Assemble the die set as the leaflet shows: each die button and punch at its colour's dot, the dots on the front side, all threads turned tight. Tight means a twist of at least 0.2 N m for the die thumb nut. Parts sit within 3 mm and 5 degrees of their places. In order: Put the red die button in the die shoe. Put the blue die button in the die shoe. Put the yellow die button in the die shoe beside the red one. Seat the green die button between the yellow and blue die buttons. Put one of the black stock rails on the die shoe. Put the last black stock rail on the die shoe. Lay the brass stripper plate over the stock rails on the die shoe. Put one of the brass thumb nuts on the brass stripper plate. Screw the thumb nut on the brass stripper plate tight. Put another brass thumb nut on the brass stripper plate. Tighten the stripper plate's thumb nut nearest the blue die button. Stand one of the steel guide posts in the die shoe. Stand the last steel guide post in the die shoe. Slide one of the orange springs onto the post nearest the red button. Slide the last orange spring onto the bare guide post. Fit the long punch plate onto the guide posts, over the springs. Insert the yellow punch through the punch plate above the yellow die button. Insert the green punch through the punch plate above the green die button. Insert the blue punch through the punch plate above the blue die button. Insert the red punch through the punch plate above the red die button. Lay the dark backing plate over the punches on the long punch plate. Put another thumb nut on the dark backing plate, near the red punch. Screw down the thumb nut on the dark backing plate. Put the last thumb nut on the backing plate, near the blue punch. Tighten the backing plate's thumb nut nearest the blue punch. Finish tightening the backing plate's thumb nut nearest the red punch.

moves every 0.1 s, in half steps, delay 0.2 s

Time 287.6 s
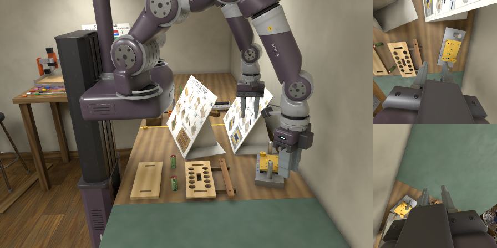C522 R562603413500600501426500432032e525488427 L552594508502600498597498475036e516479523

L441438601503500503504
L437456606
L435478610501500502504
L432492613
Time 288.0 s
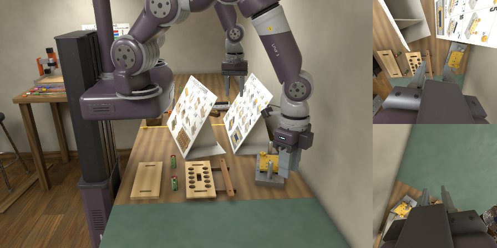C522 R562603413500600501426501432032e525488427 L540581530501600498597499476044e503465537

L432496616503500503504
L432500616
L432500616
L431500614
